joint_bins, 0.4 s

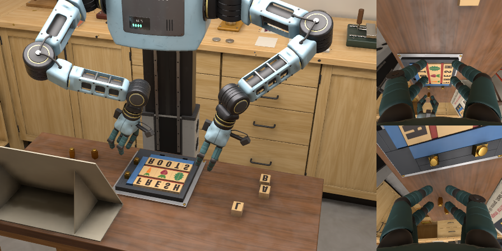R joints 60 19 -106 109 -119 96 -66, 263 -82 83, -8 -34 -94, 96 -29 2, 23, tips 19 -19 131, 19 19 131, -19 19 131, -19 -19 131. L joints 77 72 -111 121 -98 51 42, 350 215 129, -2 -32 -95, 100 -9 1, 45, tips 19 31 131, 19 -31 131, -19 -31 131, -19 31 131. Torso joints 910. Base. Camera 1583 391 991, -84 -16 -51, -19 98 0

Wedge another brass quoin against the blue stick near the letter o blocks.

121 214 140 167 135 104 177 54 128 128 128 128 128 128 128 128 128 128 128 128 128 129 128 128 128 128 127 104 128 128 128 128 128 128 128 128 128 128 128 128 128 128 128 128
